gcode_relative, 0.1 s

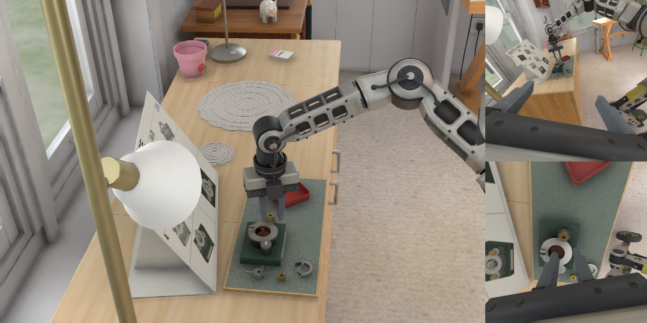R 518 -367 97, 1 0 -100, -98 -22 -1, 26. L 425 202 253, 5 -96 -27, -90 7 -44, 110. Base. Camera 487 714 1015, 7 -81 -58, -100 -4 -5

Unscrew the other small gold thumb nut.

T1 G91 G1 X1.0 Y-6.7 Z0.5 A0.0 B0.0 C-10.4 S26.5
